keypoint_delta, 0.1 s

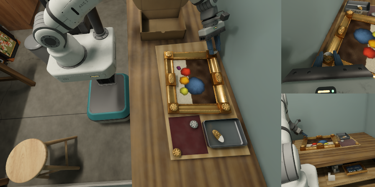R 343 551 455, 34 70 -62, -88 1 -48, 32. Base. Camera 617, -5 92 38, 100 6 0

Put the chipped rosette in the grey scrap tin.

R501497501471501484527501515 B500500500
